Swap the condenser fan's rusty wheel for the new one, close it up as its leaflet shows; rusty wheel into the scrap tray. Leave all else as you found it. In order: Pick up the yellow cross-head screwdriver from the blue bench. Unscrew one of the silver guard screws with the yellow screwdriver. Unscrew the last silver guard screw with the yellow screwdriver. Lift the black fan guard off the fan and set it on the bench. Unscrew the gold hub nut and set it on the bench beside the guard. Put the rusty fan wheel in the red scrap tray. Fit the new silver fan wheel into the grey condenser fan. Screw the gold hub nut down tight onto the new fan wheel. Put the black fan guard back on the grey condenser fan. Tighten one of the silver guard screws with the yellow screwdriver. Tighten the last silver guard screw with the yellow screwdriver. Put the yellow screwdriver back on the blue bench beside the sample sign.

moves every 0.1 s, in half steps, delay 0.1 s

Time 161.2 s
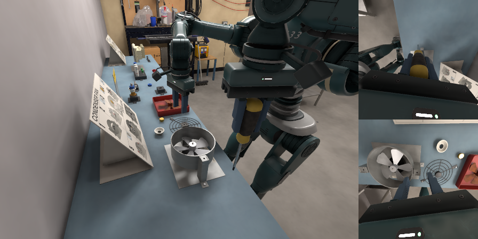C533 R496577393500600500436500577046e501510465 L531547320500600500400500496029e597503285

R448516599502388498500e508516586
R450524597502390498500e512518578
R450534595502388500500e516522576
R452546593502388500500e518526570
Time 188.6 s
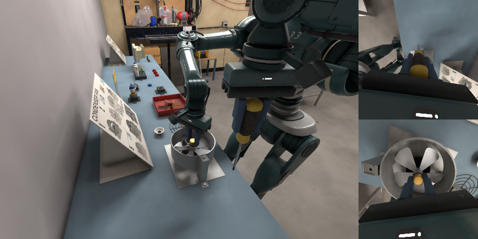C533 R510601368501600500431500572025e505526440 L531547320500600500400500496029e597503285

R498500500498608502500e500490496
R500500500498572500500
R500500500500530500500
hold
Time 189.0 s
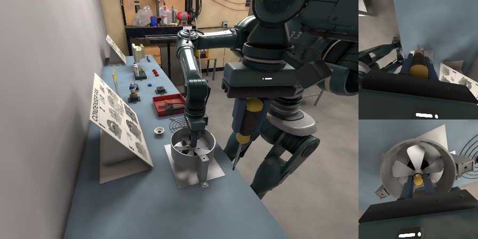C533 R510601368500600500484500599024e505525440 L531547320500600500400500496029e597503285

hold
R500500500500502500516
hold
hold
hold
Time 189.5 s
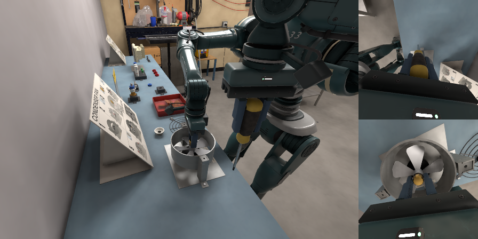C533 R510601368500600500485500599033e505524440 L531547320500600500400500496029e597503285

hold
hold
R500484500
R500458500
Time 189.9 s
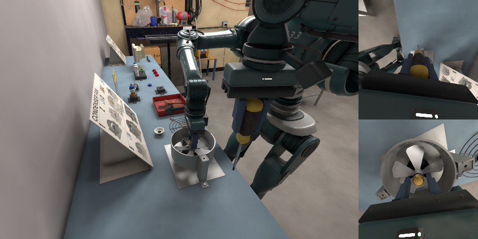C533 R510601368500600500485500599040e505524440 L531547320500600500400500496029e597503285

R500432510500496500514
R499416526500486500500
R495418554502476500500
R494436586502472500500
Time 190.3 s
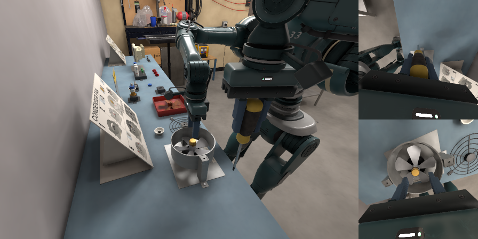C533 R509586371499600500479500598054e504517444 L531547320500600500400500496029e597503285

R492460612500470498500
R491484622500468498500
R489510622502468500500
R491530622502468500500
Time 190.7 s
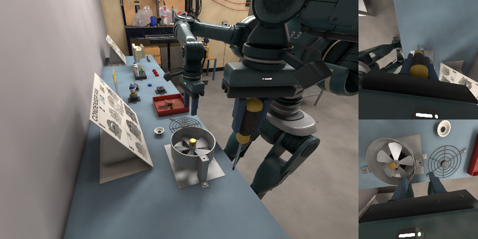C533 R507579394499600499458500591054e501512465 L531547320500600500400500497029e597503285

R493552614502470498500
R492572604502470498500
R492590584502470500500e515536568
R495602560502470500500
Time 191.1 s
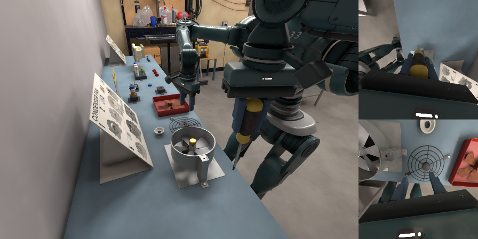C533 R505591417500600500439500579054e503517488 L531547320500600500400500496029e597503285

R497600538502474500500
R498582520500480500500
R498554506
R502528502500496500500
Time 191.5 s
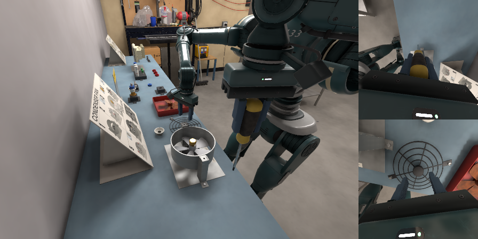C533 R505610424500600500426500568054e505525494 L531547320500600500400500496029e597502285

R500512500
hold
R500502498
hold
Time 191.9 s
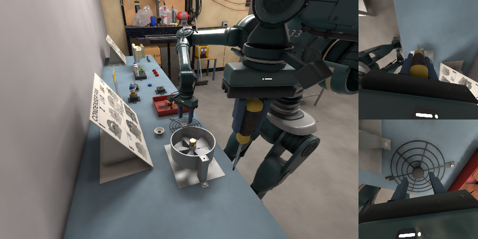C533 R505612424500600500426500567054e505528493 L531547320500600500400500496029e597502285

hold
hold
R502516502
R502532502
R502538500
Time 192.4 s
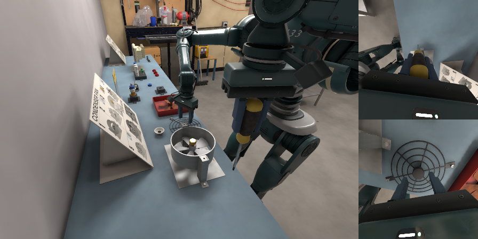C533 R505614424500600500426500567054e504528493 L531547320500600500400500496029e597502285

R502534500
R500524500
R500516500
hold
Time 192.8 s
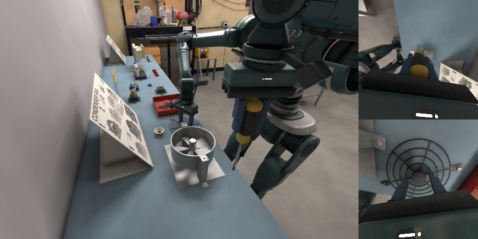C533 R505620424500600500426500567054e504532491 L531547320500600500400500496029e597502285

hold
hold
R500500502500500500460
R500500502500500500460
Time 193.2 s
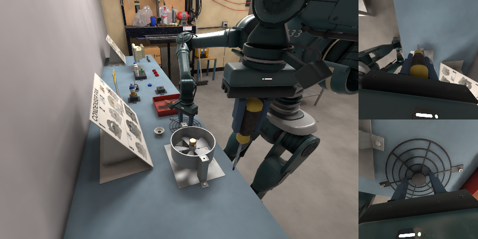C533 R505621424500600500426500567054e504533491 L531547320500600500400500496029e597502285

R500500500500500500460
R500500500500500500461
hold
hold
